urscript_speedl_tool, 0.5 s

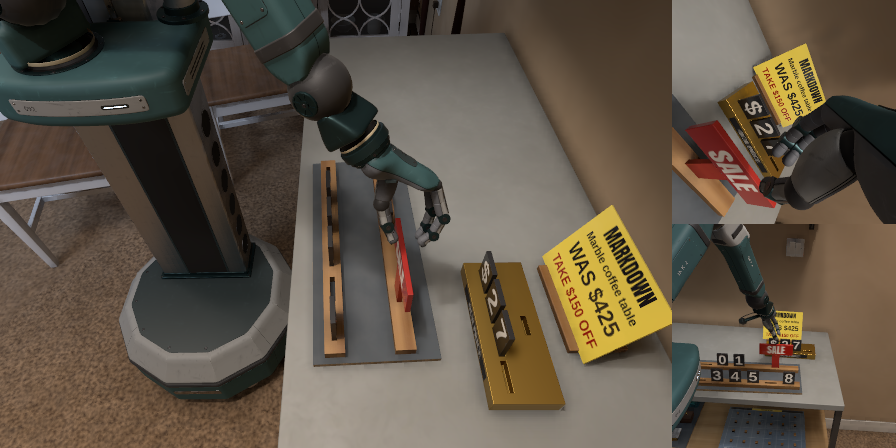R 84 483 379, 0 91 -40, 100 2 5, 24, tips 15 27 124, 21 66 125, 4 67 125. Base. Camera 663, -3 77 64, 100 4 0

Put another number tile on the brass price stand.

speedl(in_tool([0.139, -0.177, -0.006, -0.03, 0.04, 0.03]), a=5)
rq_move(191)
set_thumb([0.000, 0.000, 0.000])
set_index([0.000, 0.000, 0.000])
set_middle([0.000, 0.000, 0.000])
set_base([0.000, 0.000, 0.000])
